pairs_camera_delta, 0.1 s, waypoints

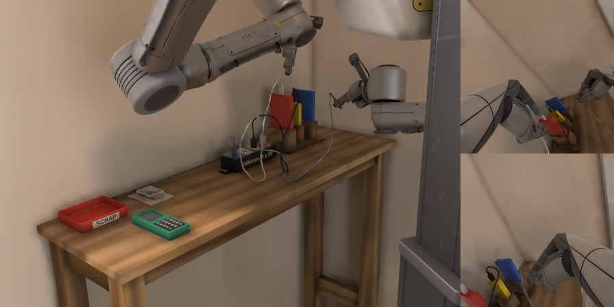R 282 -131 1365, -57 34 75, 66 -36 66, 0, tips 17 42 134, 17 61 136, 7 49 68, -11 46 61. L 142 -211 1276, 5 78 63, -23 62 -75, 10, tips 16 -32 134, 17 -69 135, 7 -47 81, -11 -43 71. Base. Camera 449, -4 -95 -31

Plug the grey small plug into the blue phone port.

R: position x=+0 y=-7 z=-7 rotation rx=+1.9 ry=-3.4 rz=+0.8 thumb thumb_x=+0 thumb_y=+6 thumb_z=-1 index index_x=+1 index_y=-8 index_z=-2 middle middle_x=+0 middle_y=+0 middle_z=+0 ring ring_x=+0 ring_y=+0 ring_z=+0 | L: position x=+8 y=-7 z=+12 rotation rx=-6.8 ry=-6.3 rz=-9.2 grip=-1 thumb thumb_x=+1 thumb_y=+0 thumb_z=+0 index index_x=+0 index_y=+0 index_z=+0 middle middle_x=+0 middle_y=+0 middle_z=+0 ring ring_x=+0 ring_y=+0 ring_z=-1 | base forward=+0 left=+0 turn_left=+0.0
